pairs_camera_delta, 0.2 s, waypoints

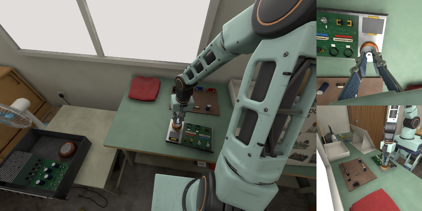R 108 82 735, 0 63 78, -100 8 -6, 17. Base. Camera 697, 0 -63 -78

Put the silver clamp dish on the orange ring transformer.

position x=+0 y=+3 z=+4 rotation rx=+0.1 ry=+0.0 rz=+0.0 grip=-10 | base forward=+0 left=+0 turn_left=+0.0
